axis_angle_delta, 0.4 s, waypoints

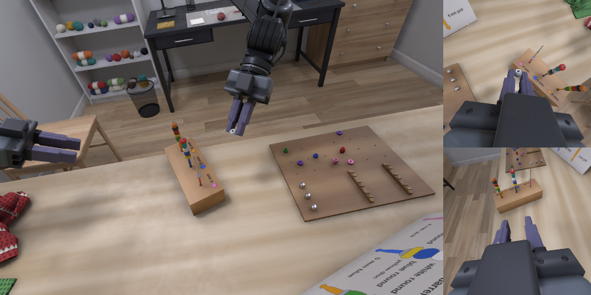R 210 -226 191, 6 85 -52, 100 -7 0, 30. L 269 130 175, 48 -54 -69, -71 -70 7, 13. Base. Camera 648 17 512, -70 14 -70, 29 95 -10

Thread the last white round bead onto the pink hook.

right position: 0.1 0.0 0.0
left position: 1.5 -6.7 0.4; rotation: -0.45 -0.82 -0.36 17.8; gripper: 0.0
base: 0.0 0.0 0.0
